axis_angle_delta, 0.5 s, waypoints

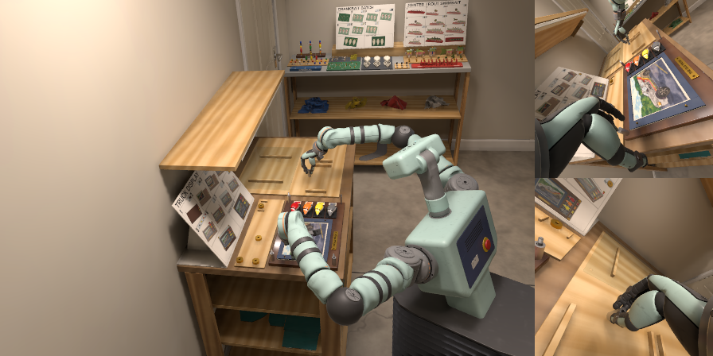R 744 -131 80, 0 0 -100, 100 9 0, 5, tips 13 29 105, 20 45 105, 5 48 106. L 480 338 110, 0 0 -100, -82 57 0, 41, tips 13 -2 104, 12 -76 105, 5 -37 62. Base. Camera -261 1178 1085, 59 -61 -53, -76 -64 -10

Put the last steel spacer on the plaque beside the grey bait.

right position: 0.1 -0.1 -0.1; gripper: 0.0; thumb: -0.1 0.6 -0.2; index: 0.0 -0.1 0.0; middle: 0.0 -0.5 -0.2
left position: 0.0 -0.1 0.0; rotation: 0.37 -0.10 -0.92 0.5; gripper: 4.2; thumb: 0.0 0.1 0.0; index: 0.0 0.0 0.0; middle: 0.0 0.0 0.0
base: -0.5 1.9 -5.3
